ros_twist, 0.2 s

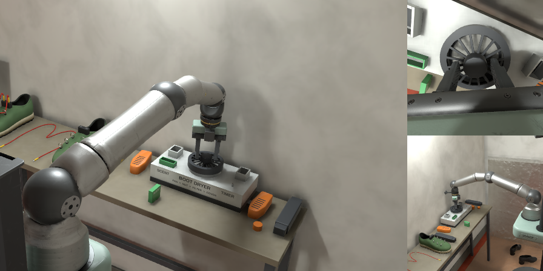R 753 -37 124, 0 0 -100, 43 -90 0, 51. Base. Camera -631 -595 975, 82 34 -46, 43 -90 10

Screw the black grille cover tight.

twist: {linear: {x: 0.000, y: 0.000, z: 0.000}, angular: {x: 0.00, y: 0.00, z: 2.09}}
gripper: {position: 0.051}
cmd_vel: {linear: {x: 0.000, y: 0.000}, angular: {z: 0.00}}
